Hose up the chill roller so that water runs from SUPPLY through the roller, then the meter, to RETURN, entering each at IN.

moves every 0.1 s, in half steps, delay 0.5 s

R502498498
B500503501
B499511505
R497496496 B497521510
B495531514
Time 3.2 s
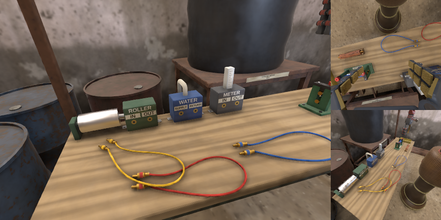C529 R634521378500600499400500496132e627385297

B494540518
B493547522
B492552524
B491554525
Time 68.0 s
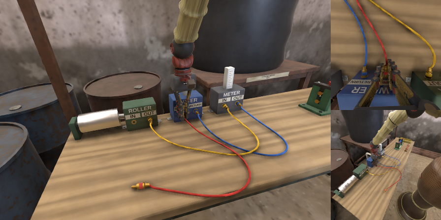C529 R517594404500600499405500470011e538450334

R499490508502500502500
R502494498500500500500
R503494496
hold
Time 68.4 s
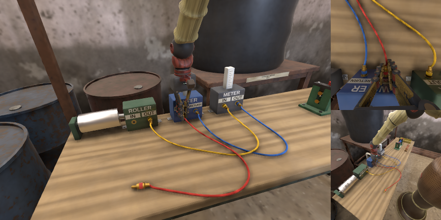C529 R517595405500600500405500470011e538451334

hold
R503496496502500500520
hold
hold
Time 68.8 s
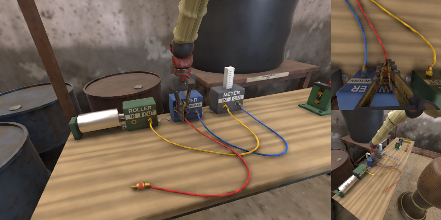C529 R517595405500600498405499470011e538451334

hold
hold
hold
hold
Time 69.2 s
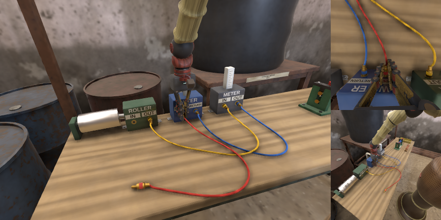C529 R517595405500600499405500470011e538449334

hold
hold
R502496500
R503488494
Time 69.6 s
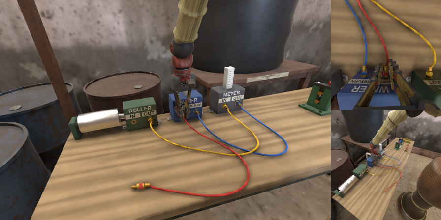C529 R517595404500600499405500470022e538449333

R504474487
R503460475
R499454464500496500500
R494460452498490500500
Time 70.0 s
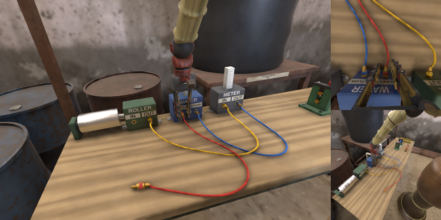C529 R517595404500600499405500470031e538449334

R489468449498482500500
R483480446500474500500
R478488440500466500500
R473494435500464500500
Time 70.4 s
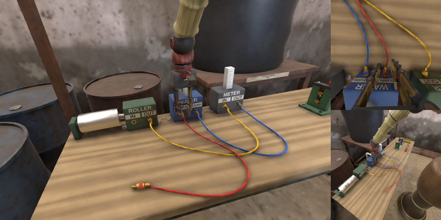C529 R517589401500600500405500470031e538444331

R473496435500464500500
R473498435498464500500
R474496437498462500500
R473496435500462500500
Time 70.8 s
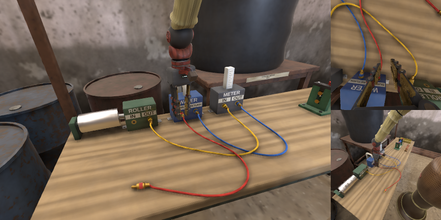C529 R514584390500600500410500456031e536435326

R473498435500464500500
R473498435498464500500
R472496437498462502500
R473498435500462502500
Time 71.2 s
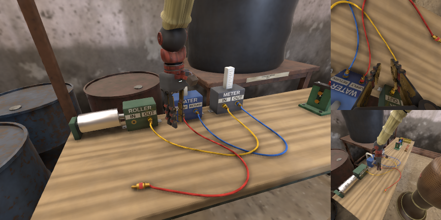C529 R508584377500600500426500433031e532430320

R473498435500464500500
R473496435500464500500
R472496437498464500500
R473500435498462500500
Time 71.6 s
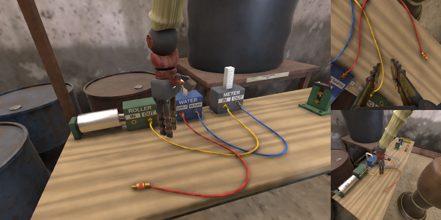C529 R501584362500600500450500413031e526425312

R472502437500462502500
R476506439500466502500
R477510445500470500500
R479518448498474500500
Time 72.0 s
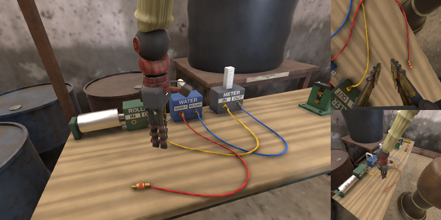C529 R495584350500600500472500404031e522423307

R482526454498482500500
R487526463498490502500
R491520475500496502500
R496512486
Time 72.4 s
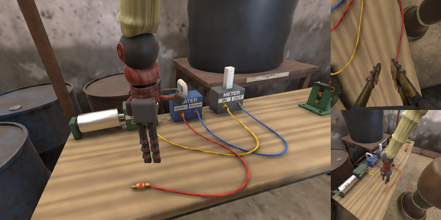C529 R489585337500600500498500400031e517421301

hold
hold
hold
R502508498
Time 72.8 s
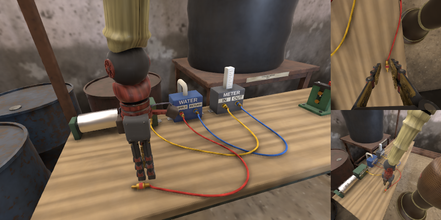C529 R485591328500600500510500400031e512424298

R502520498
R503530496
R504532497500498500500
R503530496
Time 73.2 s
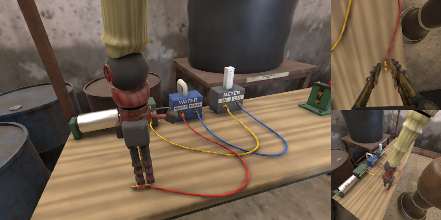C529 R484592327500600500510500400031e511426298

R504524497
R504516497
R502510500500500502469
hold
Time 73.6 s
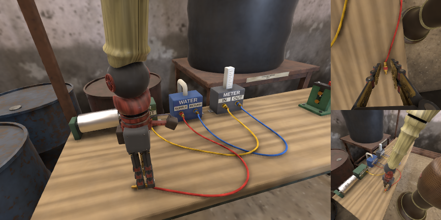C529 R484598327500600500510500400031e509429299

R502500502
R502496502
Re489504508
hold
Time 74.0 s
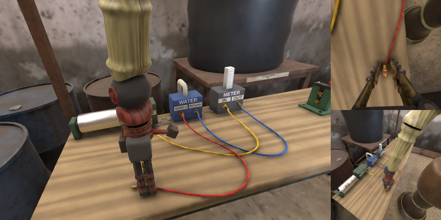C529 R484603327500600499511499401031e508434301

hold
hold
R501478504
R499462508500502500500
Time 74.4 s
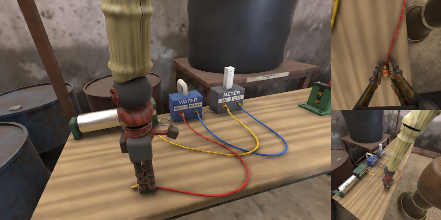C529 R484603327500600499511499401013e507435302

R498450512500510500500
R498450514500516500500
R493450523500526500500
R493456527500534498500
